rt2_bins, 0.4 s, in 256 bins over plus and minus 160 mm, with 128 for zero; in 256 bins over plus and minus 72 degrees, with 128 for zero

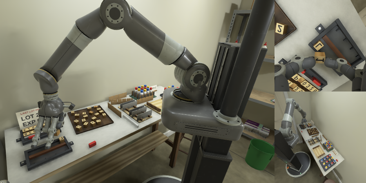R 664 135 78, -1 5 -100, -12 99 5, 18, tips 0 -22 158, 30 116 165, 0 19 160, -30 114 166. Base. Camera 186 667 571, 15 -91 -39, -98 -18 6

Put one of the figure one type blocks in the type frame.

0 163 182 119 129 128 182 229 128 128 128 128 128 128 128 128 128 128 128 128 128 128 128
